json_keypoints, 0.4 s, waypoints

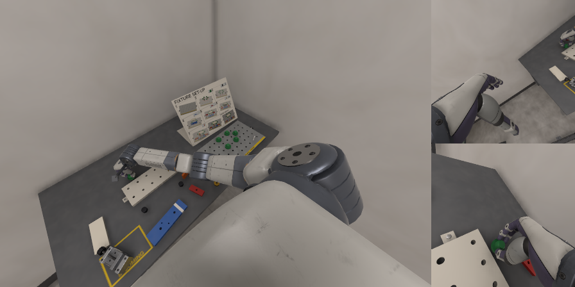R 673 13 40, 0 0 -100, 86 51 0, 18, tips 15 29 124, 24 63 126, 6 62 124, -10 41 58, -22 41 52. L 332 511 484, 0 0 -100, -100 0 0, 96, tips 15 12 123, 21 -106 124, 4 -106 125, -13 -107 122, -28 -104 102. Base. Head -45 50. Camera 105 -54 721, 45 -45 -77, -71 -71 0
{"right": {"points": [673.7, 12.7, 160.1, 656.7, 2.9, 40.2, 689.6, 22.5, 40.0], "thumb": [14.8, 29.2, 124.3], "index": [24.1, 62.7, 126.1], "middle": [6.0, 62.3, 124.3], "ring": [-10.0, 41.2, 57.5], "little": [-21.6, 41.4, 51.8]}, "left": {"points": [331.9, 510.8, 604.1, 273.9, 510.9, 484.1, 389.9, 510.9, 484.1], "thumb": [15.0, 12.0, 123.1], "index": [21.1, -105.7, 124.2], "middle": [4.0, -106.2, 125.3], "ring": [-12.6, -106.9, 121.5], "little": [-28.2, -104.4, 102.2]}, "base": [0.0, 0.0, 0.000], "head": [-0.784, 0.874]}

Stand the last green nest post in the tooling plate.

{"right": {"points": [672.5, 11.8, 195.8, 662.3, 5.0, 75.8, 682.7, 17.1, 75.8], "thumb": [15.7, 36.5, 122.8], "index": [22.8, 55.9, 124.0], "middle": [6.0, 61.2, 124.2], "ring": [-10.5, 41.6, 57.1], "little": [-20.8, 40.0, 53.0]}, "left": {"points": [332.1, 510.9, 604.1, 274.1, 511.1, 484.1, 390.1, 511.0, 484.0]}, "base": [-0.1, 0.0, 0.000], "head": [-0.781, 0.874]}
